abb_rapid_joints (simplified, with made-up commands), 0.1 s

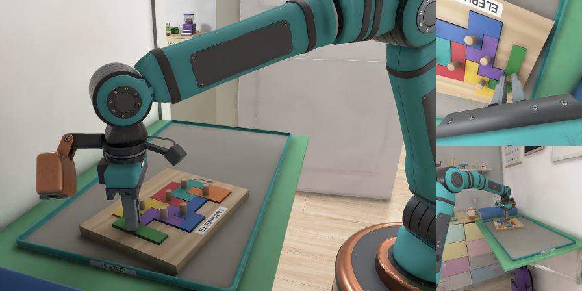R joints -27 21 84 0 74 21, 776 367 45, 1 0 -100, -12 99 0, 12. Camera 579 888 416, 8 -91 -40, -100 -9 0
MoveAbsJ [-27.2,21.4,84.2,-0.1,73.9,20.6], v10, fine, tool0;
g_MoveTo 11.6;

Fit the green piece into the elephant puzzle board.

MoveAbsJ [-27.3,21.6,84.1,-0.1,74.1,20.6], v20, fine, tool0;
g_MoveTo 0.0;
